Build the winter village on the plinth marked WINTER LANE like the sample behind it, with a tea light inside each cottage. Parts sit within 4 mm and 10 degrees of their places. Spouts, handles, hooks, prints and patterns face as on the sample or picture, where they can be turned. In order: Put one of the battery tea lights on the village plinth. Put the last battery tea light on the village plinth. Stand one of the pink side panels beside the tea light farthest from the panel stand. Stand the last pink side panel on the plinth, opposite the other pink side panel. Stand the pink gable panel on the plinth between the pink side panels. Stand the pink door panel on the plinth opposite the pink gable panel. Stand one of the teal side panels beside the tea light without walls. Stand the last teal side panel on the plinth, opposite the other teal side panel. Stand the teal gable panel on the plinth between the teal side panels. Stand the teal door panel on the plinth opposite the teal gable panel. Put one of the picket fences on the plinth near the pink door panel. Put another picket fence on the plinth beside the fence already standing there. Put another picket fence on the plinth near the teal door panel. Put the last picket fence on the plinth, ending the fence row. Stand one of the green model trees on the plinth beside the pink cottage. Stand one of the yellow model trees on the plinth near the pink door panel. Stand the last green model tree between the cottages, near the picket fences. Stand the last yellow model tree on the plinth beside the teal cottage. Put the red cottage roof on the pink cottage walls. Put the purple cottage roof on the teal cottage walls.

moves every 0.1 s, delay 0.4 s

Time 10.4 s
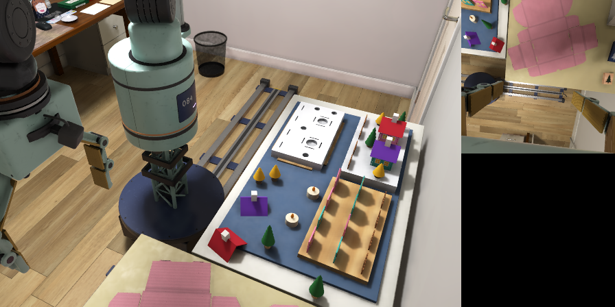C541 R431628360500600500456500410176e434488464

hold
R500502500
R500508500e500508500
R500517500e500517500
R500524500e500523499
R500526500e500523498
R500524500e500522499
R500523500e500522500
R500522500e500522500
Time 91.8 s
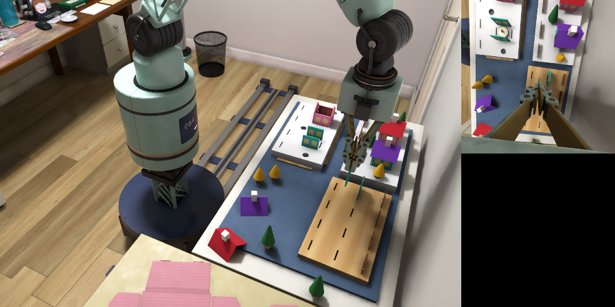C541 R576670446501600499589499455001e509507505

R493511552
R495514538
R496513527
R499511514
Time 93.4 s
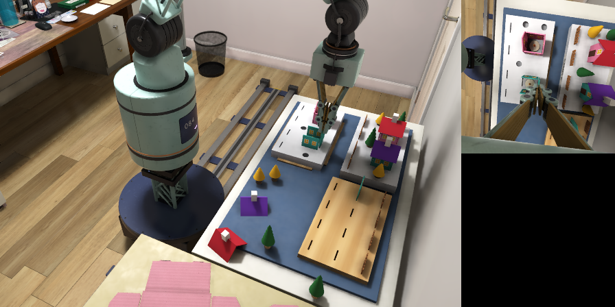C541 R569678492500600500590500456001e509498527

R500506501
R500507500
R500507500
R500507500
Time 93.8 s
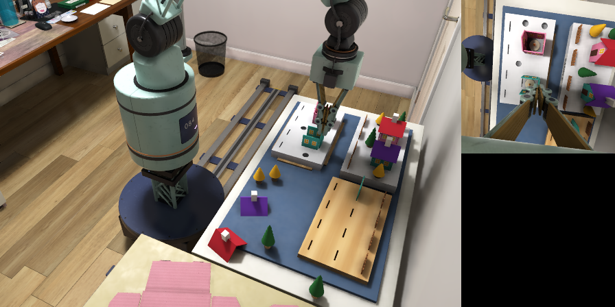C541 R569680492499600500590501456001e510499526

R500507500
hold
hold
R500504500500499499510
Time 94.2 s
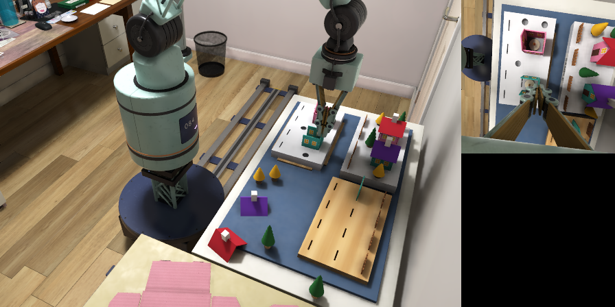C541 R569681492500600500590500456001e511500526

R500501500500499499507
hold
R500500500
hold
hold
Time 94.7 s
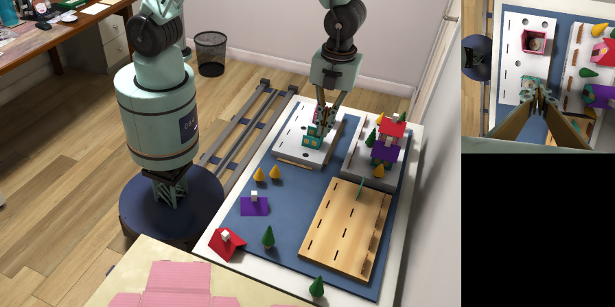C541 R569681492500600500590500457001e511500526

hold
hold
R500495500
R500488500500500500503
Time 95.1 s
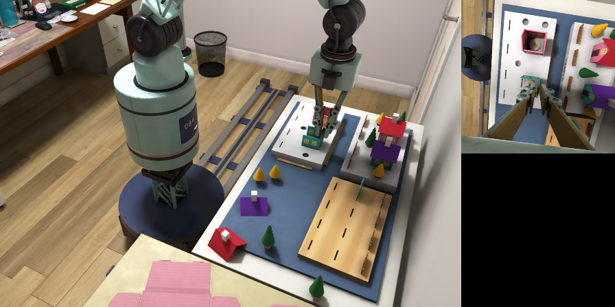C541 R569681492500600500590500457013e511499526

R500479499
R502473496
R504472489
R508474479500501501500
R512482466
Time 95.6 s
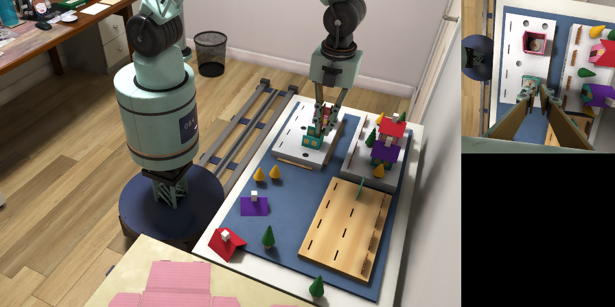C541 R569678492500600500590500457013e509498527

R516489456
R519497447500501500500
R521499442
R521501441
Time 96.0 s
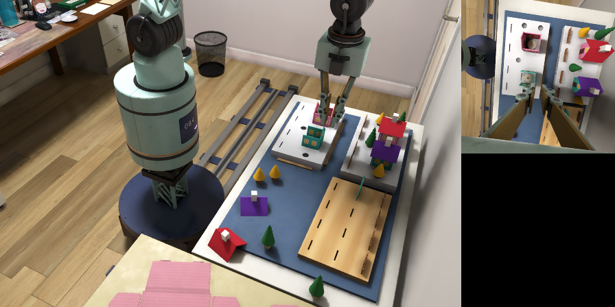C541 R571667486500600500590500456016e503495528

R520502443499501499500
R518506450
R515511459498501499500
R510517472
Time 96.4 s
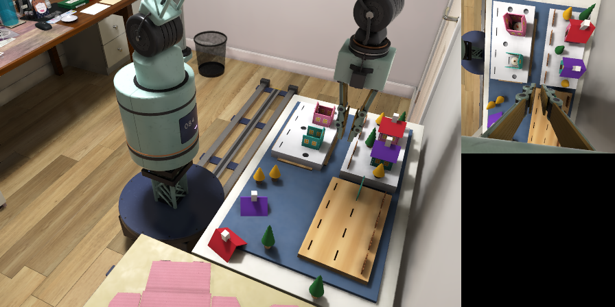C541 R580665462499600502590501456016e509503514

R506522483
R503520492
R501516497
R499508500
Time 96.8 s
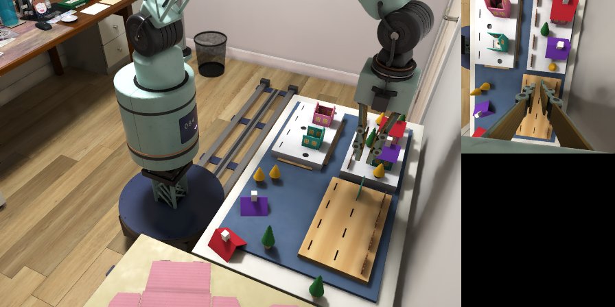C541 R586668445499600502589502455016e515511503

hold
hold
R500500500
hold
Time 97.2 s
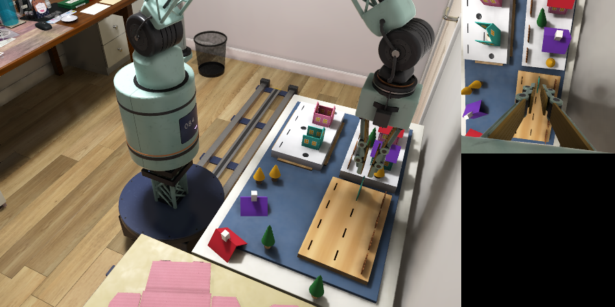C541 R587675443500600501589501455016e518514501

R500503500
R500506500
R500511500
R500514500
R500515500
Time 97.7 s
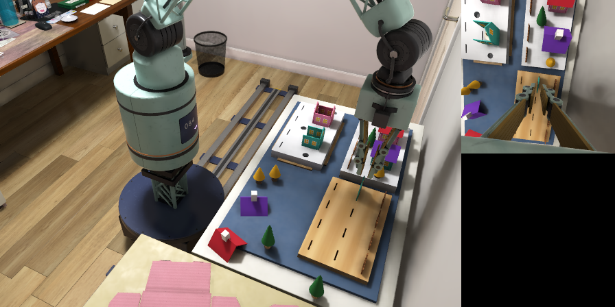C541 R587675443500600500589500455016e518514501

R500514500
R500511500
R501508500500501500484
R500505500
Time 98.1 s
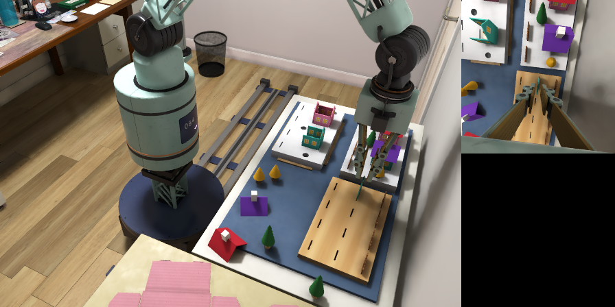C541 R587679443500600500589500455016e519516499

hold
hold
R500500500
hold
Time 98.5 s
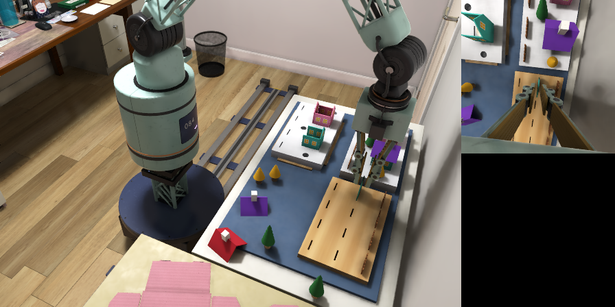C541 R587684443500600500589500454016e521518498

hold
hold
hold
R500494500
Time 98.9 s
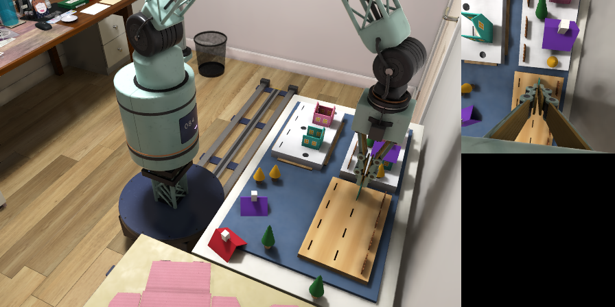C541 R587684443500600500589500454001e522518498

R500486500
R500474500
R500466500
R499458503
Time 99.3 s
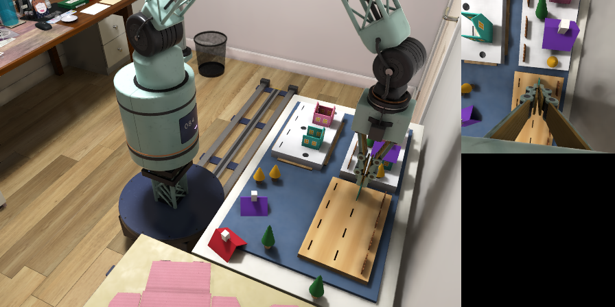C541 R587684443500600500589500454001e522519498

R496455507
R491454517500499501500
R485455527
R479461539
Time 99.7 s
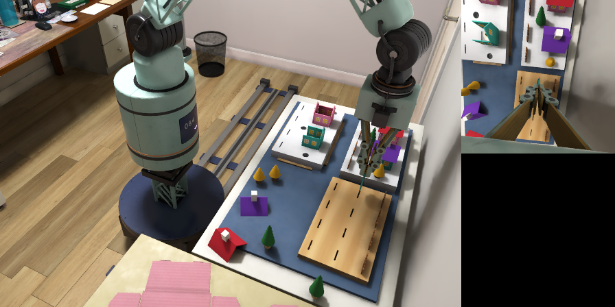C541 R587673443501600500589499454001e518514501

R474468548501499501500
R469480556
R466490560
R466503561
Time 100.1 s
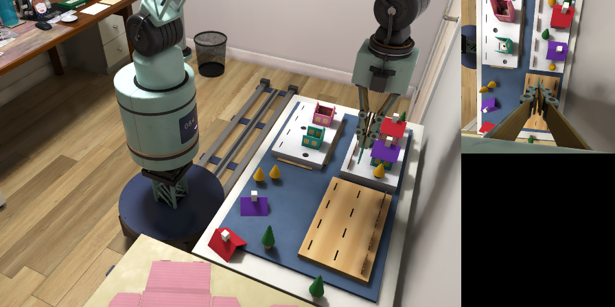C541 R581652454501600499589499455001e505500515

R467513559503499502500
R471525551
R476533544503499501500
R482540533502499501500
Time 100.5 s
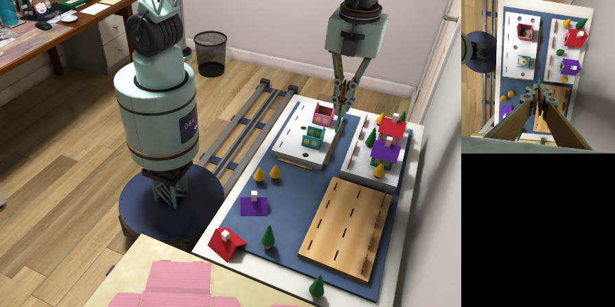C541 R569647474501600498589498455001e494491528

R487543523
R493542512
R497537504
R500528501
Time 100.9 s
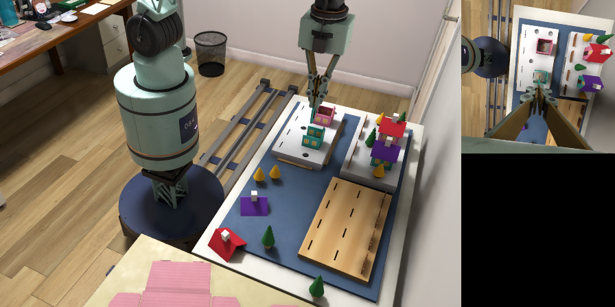C541 R557660496501600499590499457001e489487537

R500519500
R500508501
R500502500
hold
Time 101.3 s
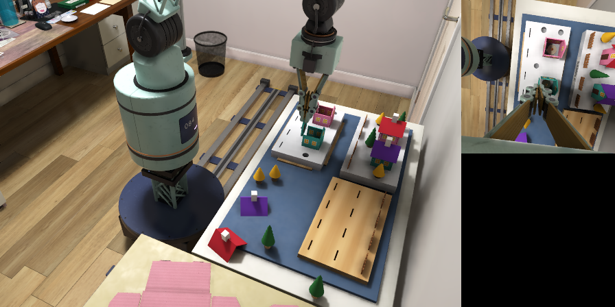C541 R555674499500600500590500457001e497491533

hold
R501502499
R502504499
R502505499
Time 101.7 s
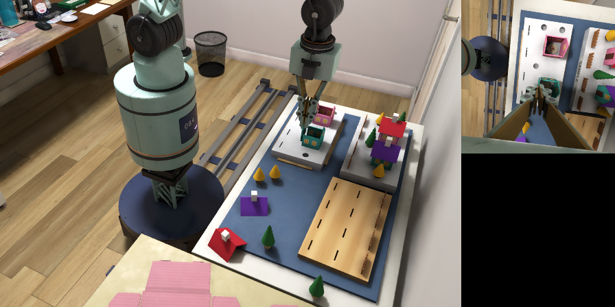C541 R556677499500600500590500457001e501493531

R501504500
R500504500
R500505500
R500506500
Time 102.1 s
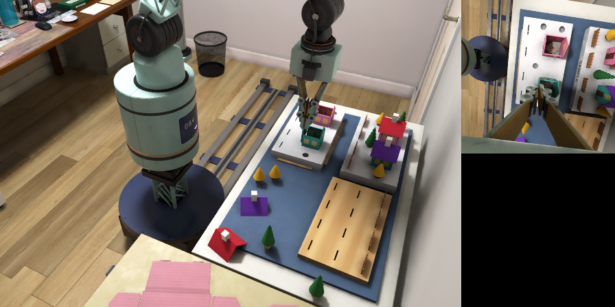C541 R556679498500600500590500457001e502494530

R500506500
R500506500
R500506500
R500506500
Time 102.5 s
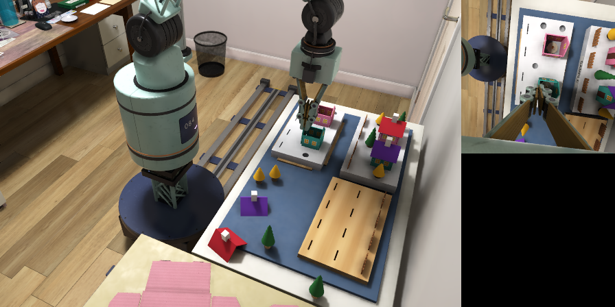C541 R556680498500600500590500457001e503494530

R500507500
hold
hold
R500504500500500500510
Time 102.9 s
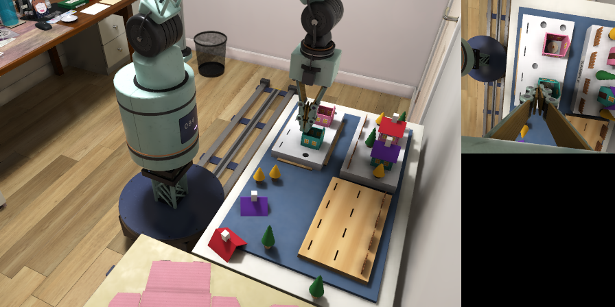C541 R556681498500600500590500457001e504495529

R500501500500500500507
hold
R500499500
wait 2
R500500500
hold
